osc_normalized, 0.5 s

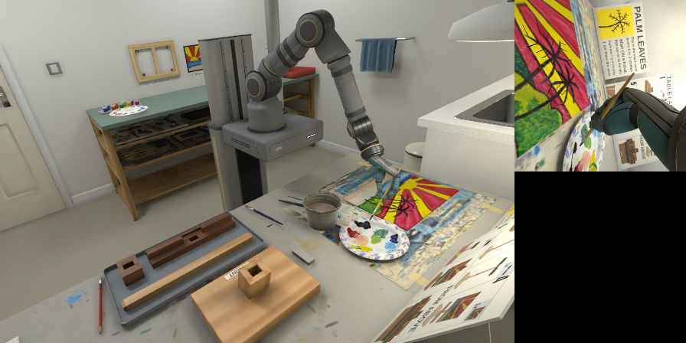R 511 62 73, 13 -45 -88, 96 28 0, 0, tips 13 35 105, 17 44 105, 3 46 106. Base. Camera 895 -626 551, -74 50 -45, 59 80 -10

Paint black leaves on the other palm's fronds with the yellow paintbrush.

[-0.001, 0.514, -0.031, -0.004, -0.003, 0.183, 1.00, 0.000, 0.000, 0.000, 0.000, 0.000, 0.000, 0.000, 0.000, 0.000, 0.000, 0.000, 0.000]
